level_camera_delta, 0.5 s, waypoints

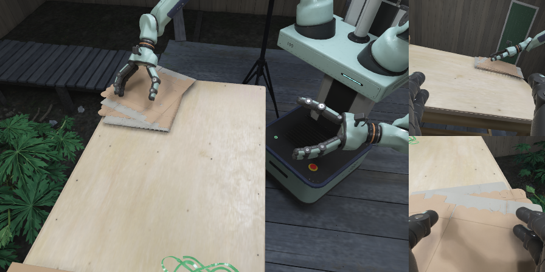R -265 720 877, -21 58 -79, -94 11 33, 120, tips 0 -72 177, 15 70 178, -15 71 178. L 293 633 611, -97 9 22, 19 -28 94, 152, tips 0 92 177, 15 -91 178, -15 -91 178. Camera 1523, 0 74 67, 100 0 0

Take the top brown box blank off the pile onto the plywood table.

R507501568500499499501t500500500i500501500m500501500 L500500500
